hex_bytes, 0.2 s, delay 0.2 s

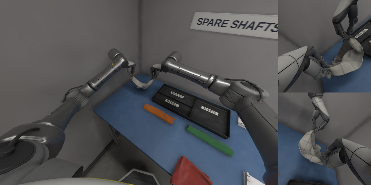R 120 442 619, -3 100 5, -62 -6 78, 0, tips 20 57 129, 27 61 136, 7 60 136, -11 53 132. L -58 442 663, 4 100 6, -63 7 -77, 0, tips 17 -42 134, 25 -53 135, 5 -50 135, -11 -51 132. Base. Head 12 44. Camera 635, 0 70 71, 100 0 0

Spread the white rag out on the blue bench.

80A7416CE7D57F285AFFF80080080080080080080080080080080080089285A6DE81E7E57A0FFF800800800800800800800800800800800800800800800800800
